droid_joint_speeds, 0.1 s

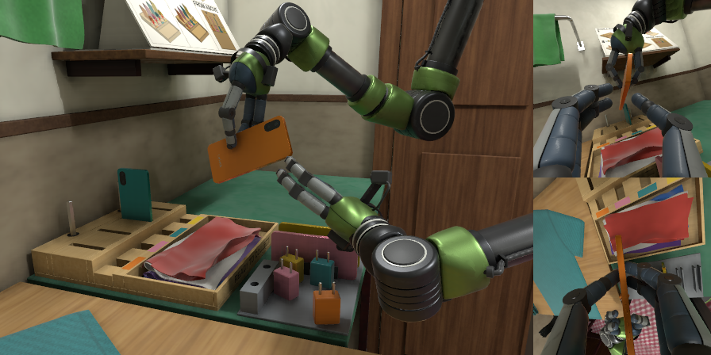R joints -17 12 113 35 -76 141, 562 18 238, 23 24 -94, -43 -84 -32, 2, tips 0 -9 145, 12 10 146, -12 10 147. L joints 11 -16 90 100 -88 -50, 460 91 200, 71 -53 47, -42 -85 -32, 25, tips 0 22 145, 12 -21 147, -12 -21 147. Torso joints 678. Base. Camera 467 710 350, 6 -97 -25, -100 -6 -1

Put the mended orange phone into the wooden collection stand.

[0.00, 0.00, 0.00, 0.00, 0.00, 0.00, 1.00, 0.000, 0.000, 0.000, 0.000, 0.000, 0.000, 0.000, 0.000, 0.000, -0.04, 0.03, -0.03, 0.01, 0.04, -0.01, 0.80, 0.000, 0.000, 0.000, 0.000, 0.000, 0.000, 0.000, 0.000, 0.000, 0.000, 0.000, 0.000, 0.00]
